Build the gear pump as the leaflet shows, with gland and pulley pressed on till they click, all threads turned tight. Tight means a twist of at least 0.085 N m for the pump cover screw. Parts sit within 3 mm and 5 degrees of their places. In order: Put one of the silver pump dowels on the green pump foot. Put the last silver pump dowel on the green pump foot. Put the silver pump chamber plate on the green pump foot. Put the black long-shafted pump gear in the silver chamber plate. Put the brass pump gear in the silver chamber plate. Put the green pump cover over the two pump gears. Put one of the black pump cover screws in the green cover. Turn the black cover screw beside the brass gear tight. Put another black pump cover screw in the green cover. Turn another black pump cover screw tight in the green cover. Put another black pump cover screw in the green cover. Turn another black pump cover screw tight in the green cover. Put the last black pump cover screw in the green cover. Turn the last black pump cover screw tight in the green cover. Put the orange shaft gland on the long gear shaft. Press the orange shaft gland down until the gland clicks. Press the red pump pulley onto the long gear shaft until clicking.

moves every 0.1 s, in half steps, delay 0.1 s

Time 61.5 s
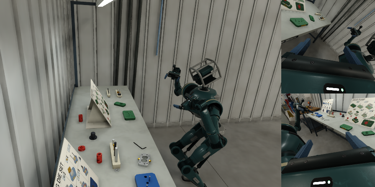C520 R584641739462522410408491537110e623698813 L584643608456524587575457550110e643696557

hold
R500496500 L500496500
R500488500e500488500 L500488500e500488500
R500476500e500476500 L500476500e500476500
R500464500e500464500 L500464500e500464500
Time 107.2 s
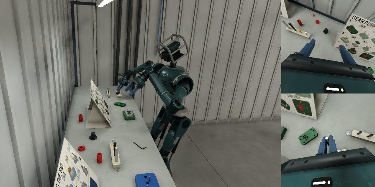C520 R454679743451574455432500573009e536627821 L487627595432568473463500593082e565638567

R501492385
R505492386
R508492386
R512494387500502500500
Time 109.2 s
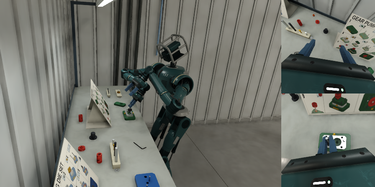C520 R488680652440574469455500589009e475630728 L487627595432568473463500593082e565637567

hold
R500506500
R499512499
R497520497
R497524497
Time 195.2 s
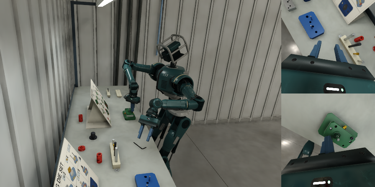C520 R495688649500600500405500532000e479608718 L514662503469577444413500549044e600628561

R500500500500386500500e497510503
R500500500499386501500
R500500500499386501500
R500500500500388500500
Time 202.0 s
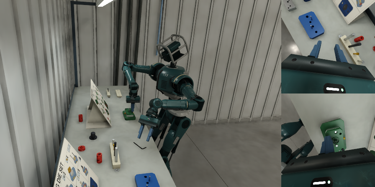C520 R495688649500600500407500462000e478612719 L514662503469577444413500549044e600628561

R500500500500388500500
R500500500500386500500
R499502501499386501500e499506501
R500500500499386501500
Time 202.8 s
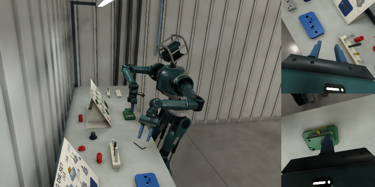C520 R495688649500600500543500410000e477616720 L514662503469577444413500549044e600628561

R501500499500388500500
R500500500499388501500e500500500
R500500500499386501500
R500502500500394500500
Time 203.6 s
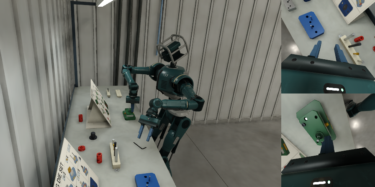C520 R495689649500600500599500488000e477619720 L514661503469577444413500549044e600628561

R500510500501610499500
R500510500501616499500
R500510500501616499500e503492494
R500510500501616499500
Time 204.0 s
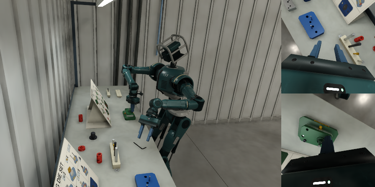C520 R495689649500600500561500421000e477617720 L514661503469577444413500549044e600628561

R500510500501616499500
R500510500501614499500
R500510500500614500500
R500510500500616500500
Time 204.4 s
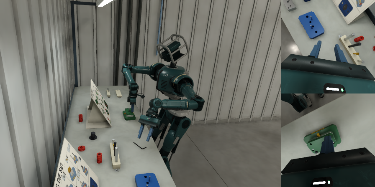C520 R495689649500600500484500401000e478616720 L514662503469577444413500549044e600628561

R500510500501616499500
R500510500500616497500e501492499
R500510500500616500500
R500510500500616500500
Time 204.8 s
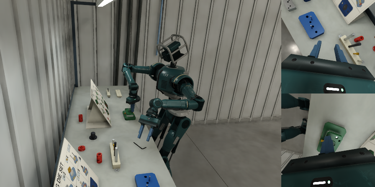C520 R495689649500600500417500444000e478614719 L514661503469577444413500549044e600628561

R500510500501616499500
R501510501500614497500
R501510501501614499500
R501510501501616499500e504488496
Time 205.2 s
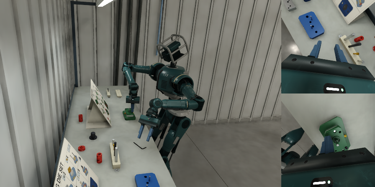C520 R495689649500600500402500522000e478613719 L514662503469577444413500549044e600628561

R500510500501616499500e505484494
R500510500500616500500
R501510501501616499500
R501510501501616499500
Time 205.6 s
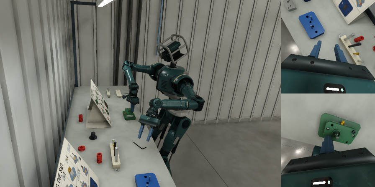C520 R495689649500600500449500586000e479609718 L514661503469577444413500549044e600628561

R500510503501614499500
R500510503501616499500
R500510503501616499500
R500510503501616499500
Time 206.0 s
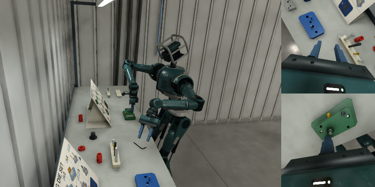C520 R495689649500600499528501596000e480606717 L514662503469577444413500549044e600628561

R500510503501614499500e508482491
R500510503501608499500
R500510503503570500500
R500510503503530500500
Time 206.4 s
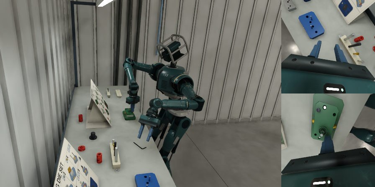C520 R495689649500600499583501557000e482603716 L514662503469577444413500549044e600628561

hold
R500510503501502499500
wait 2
R500502503
R500496503500494500500
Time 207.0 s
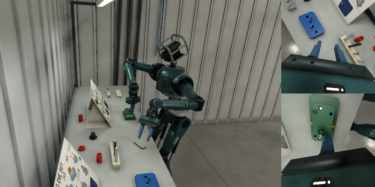C520 R495689649500600500584500554000e482603716 L514662503469577444413500549044e600628561

R499496501500456500500
R500496500500414500500
R500500500500392500500
R499500499499388501500
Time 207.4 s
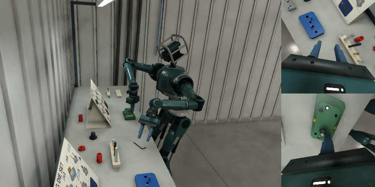C520 R495688649500600500556500583000e481605717 L514662503469577444413500549044e600628561

R499500499499386501500
R500500500500386500500
R501500499500386500500
R500500500500388500500
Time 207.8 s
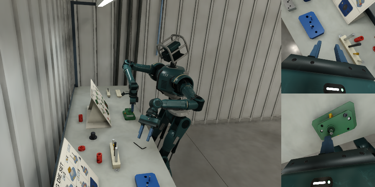C520 R495688649500600500477500597000e479609718 L514662503469577444413500549044e600628561

R500500500499388501500
R500500500499388501500e497508503
R501500499500386500500
R500500500500386500500
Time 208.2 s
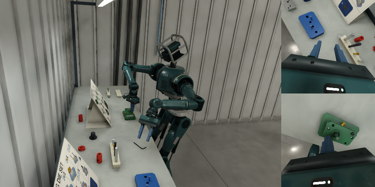C520 R495688649500600500414500551000e479611719 L514662503469577444413500549044e600628561

R500502500500388500500
R500500500499388501500
R500500500499386501500
R500500500500386500500
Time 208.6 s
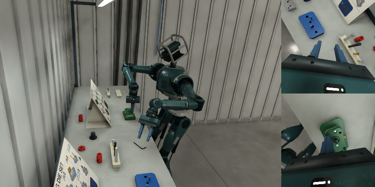C520 R495688649500600500404500472000e478614720 L514662503469577444413500549044e600628561

R500500500500388500500
R500500500500388500500e500502500
R500502500500388500500
R500500500500386500500
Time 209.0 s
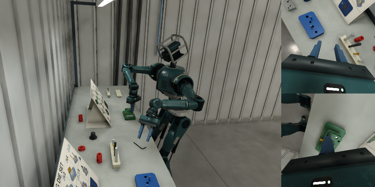C520 R495688649500600500455500411000e478615720 L514662503469577444413500549044e600628561

R500500500499386501500
R500500500499388501500
R501500499500388500500
R500500500500388500500
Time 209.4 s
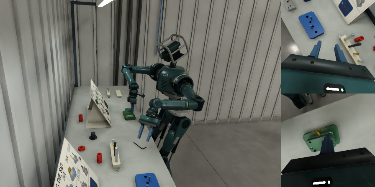C520 R495688649500600500534500406000e477618720 L514662503469577444413500549044e600628561

R500500500500386500500
R500500500499386501500
R500500500499386501500e500500500
R500502500499396501500
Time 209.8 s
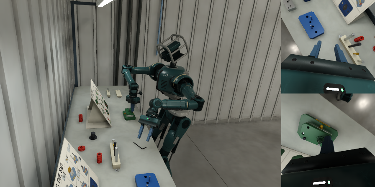C520 R495688649500600500592500460000e477619721 L514662503469577444413500549044e600628561

R500508500500432500500
R500514500500480500500
R500510500500540500500
R500510500501588499500
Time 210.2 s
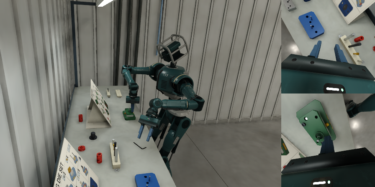C520 R495689649500600499600500495000e477619721 L514661503469577444413500549044e600628561

R500510500501612499500
R500510500501616499500
R500510500501616499500e503492494
R500510500501616499500e503492494
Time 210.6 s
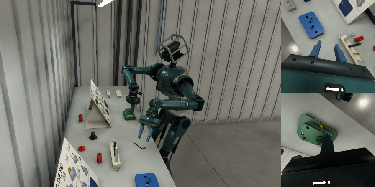C520 R495689649500600500576500435000e477619720 L514662503469577444413500549044e600628561

R500510500501614499500
R500510500501616499500
R500510500500616500500
R500510500500616500500
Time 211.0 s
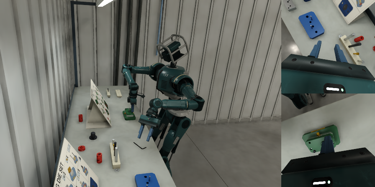C520 R495689649500600500504500400000e477617720 L514662503469577444413500549044e600628561

R499510501501616499500
R499510501500616497500
R500510503501616499500e501492499
R500510503501616499500e503486497
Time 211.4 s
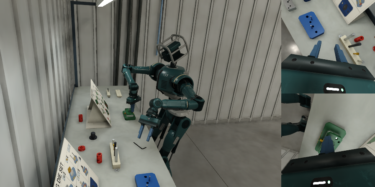C520 R495689649500600499423500436000e478616720 L514662503469577444413500549044e600628561

R501510501501614499500e503494494
R501510501501616499500e501494499
R501510501501616499500e501494499
R501510501501616499500
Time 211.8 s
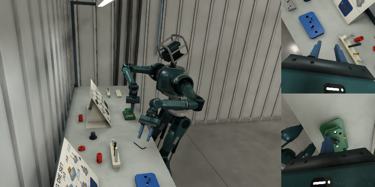C520 R495689649500600500401500512000e478613719 L514661503469577444413500549044e600628561

R501510501501616499500
R501510501501616499500
R501510501501614499500
R501510501501616499500
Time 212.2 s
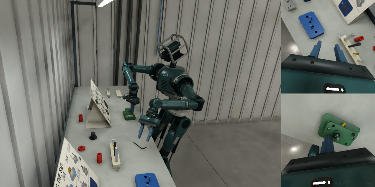C520 R495689649500600500441500581000e478612719 L514662503469577444413500549044e600628561

R501510501501616499500
R501510501501616499500e505486494
R501510501501614499500
R501510501501614499500
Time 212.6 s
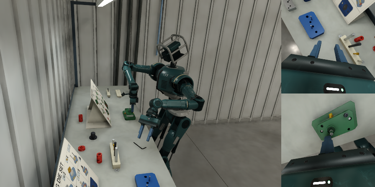C520 R495689649500600500518501598000e479609718 L514662503469577444413500549044e600628561

R500510500501616499500
R500510500501608499500
R500510500501570499500
R499508501500530500500
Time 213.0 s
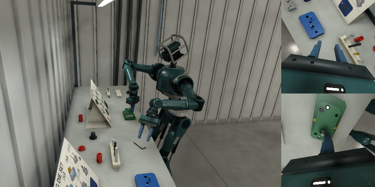C520 R495689649500600500581500559000e480607717 L514661503469577444413500549044e600628561

hold
hold
R499502501
R499496501501494499500
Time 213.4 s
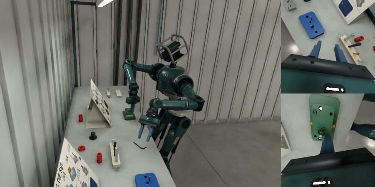C520 R495689649500600499584501554000e480606717 L514662503469577444413500549044e600628561

R500496500500456500500
R500496500500414500500
R500500500500392500500
R500500500499388501500
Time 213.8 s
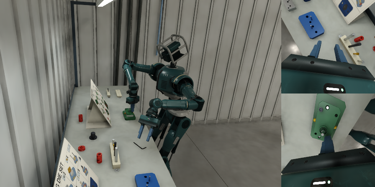C520 R495688649500600500555500583000e479608718 L514662503469577444413500549044e600628561

R500500500499388501500
R500500500499386501500
R500500500500386500500
R501500499500386500500e497508503
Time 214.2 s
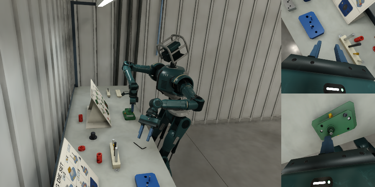C520 R495688649500600500478500597000e478612719 L514662503469577444413500549044e600628561

R500500500499388501500
R500500500499386501500
R500500500500386500500
R499500499500388500500
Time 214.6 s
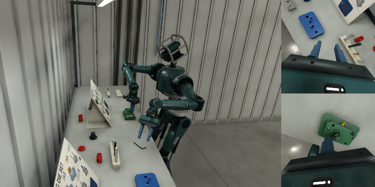C520 R495688649500600500413500550000e478614719 L514662503469577444413500549044e600628561

R500502500499388501500
R500500500499388501500
R500500500500386500500e500500500
R500500500500386500500
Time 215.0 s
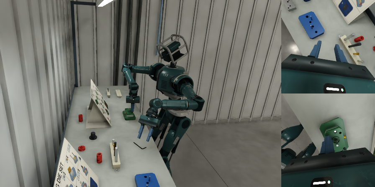C520 R495688649500600500404500472000e478615720 L514662503469577444413500549044e600628561

R500500500499386501500
R500500500499388501500
R500500500500388500500
R501500499500388500500
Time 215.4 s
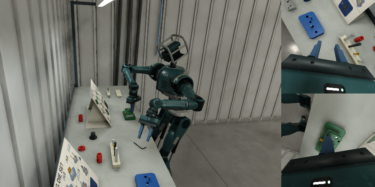C520 R495688649500600500455500411000e477617720 L514662503469577444413500549044e600628561

R501500499499388501500
R500502500499386501500
R499502501500386500500
R500500500501386501500
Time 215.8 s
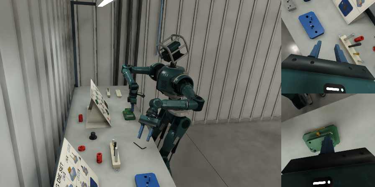C520 R495688649500600499534499406000e477619721 L514662503469577444413500549044e600628561

R500498500500386503500
R501500499499388501500
R500500500500388500500
R500502500500394500500e500500500
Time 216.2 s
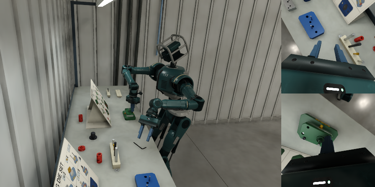C520 R495688649500600500587500451000e477620721 L514662503469577444413500549044e600628561

R500508500500432500500
R500514500500482500500
R500512500500542500500
R500510500500586500500
